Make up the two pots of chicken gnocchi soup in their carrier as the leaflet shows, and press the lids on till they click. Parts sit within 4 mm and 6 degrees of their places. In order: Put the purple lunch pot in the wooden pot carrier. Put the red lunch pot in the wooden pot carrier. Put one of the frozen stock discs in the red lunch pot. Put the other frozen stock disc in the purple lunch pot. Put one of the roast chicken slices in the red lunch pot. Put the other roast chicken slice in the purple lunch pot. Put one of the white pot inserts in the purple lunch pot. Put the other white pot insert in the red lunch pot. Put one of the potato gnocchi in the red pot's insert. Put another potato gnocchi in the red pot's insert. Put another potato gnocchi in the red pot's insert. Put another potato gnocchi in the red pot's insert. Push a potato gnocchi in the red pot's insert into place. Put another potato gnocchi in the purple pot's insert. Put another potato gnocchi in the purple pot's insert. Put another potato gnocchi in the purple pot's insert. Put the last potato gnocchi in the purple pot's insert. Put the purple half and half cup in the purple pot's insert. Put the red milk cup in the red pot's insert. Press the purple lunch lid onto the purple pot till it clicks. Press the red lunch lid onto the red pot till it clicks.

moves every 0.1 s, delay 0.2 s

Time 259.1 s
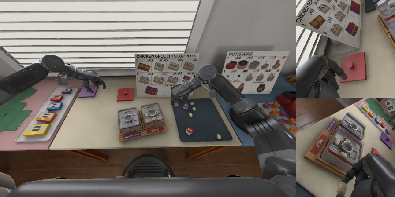C552 R541618330501600500401501484011t515529624i515566625m506544566r490542559l478540553e611594284 L433609349500600501413501450033t515487624i515420625m506457574r490459566l479461560e378561269 E499550

R447493496501495500500
R450496496501495501500
R461502496500496501500
R474507498500497500500
R488506498
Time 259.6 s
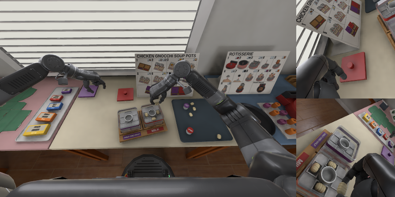C552 R514615328500600500403500475011t515529624i515566625m506544566r490542559l478540553e593594296 L433609348501600501413501450033t515487624i515420625m506457574r490459566l479461560e378561269 E499550

R497502499
hold
hold
hold
hold
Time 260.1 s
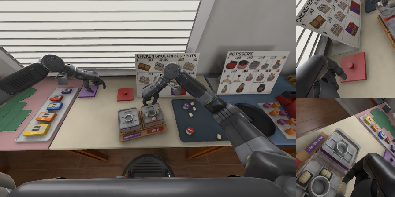C552 R509617328501600500404501473011t515529624i515566625m506544566r490542559l478540553e591595297 L433609348501600501413501450033t515487624i515420625m506457574r490459566l479461560e378561269 E499550

hold
R502499499
hold
R502499499
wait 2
R502509500500501501500
R504519501500502501500
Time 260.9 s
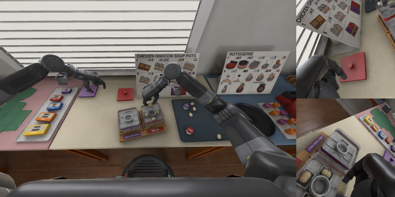C552 R509617328500600500404500473011t515529624i515566625m506544566r490542559l478540553e591595296 L433609348501600501413501450033t515487624i515420625m506457574r490459566l479461560e378561269 E499550

R504521501500502501500
R502516500
R501512499
R501509499
R501504500
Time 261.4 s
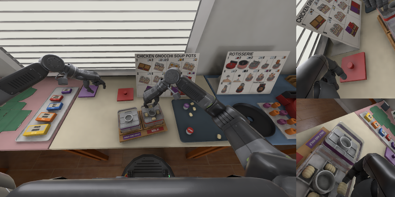C552 R510626329499600500403499475011t515529624i515566625m506544566r490542559l478540553e592599293 L433609348501600501413501450033t515487624i515420625m506457574r490459566l479461560e378561269 E499550

R501501499
hold
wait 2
Rt500503500i501497500
R501499499500501500500t501500500i500499500
Rt500499500i500501500
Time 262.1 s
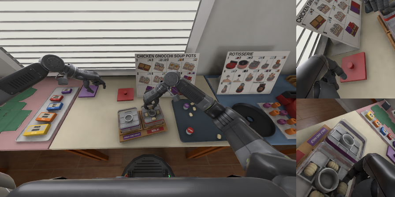C552 R510628329499600500403499475011t515529624i515566625m506544566r490542559l478540553e592600293 L433609348501600501413501450033t515487624i515420625m506457574r490459566l479461560e378561269 E499550

Rt500498500i500502500
Rt500498500i500503500
R501497500t500497500i500503500
R501485499t500497500m500500502r500500502l500500502
R501473499t500497500m500501504r500499505l501499504
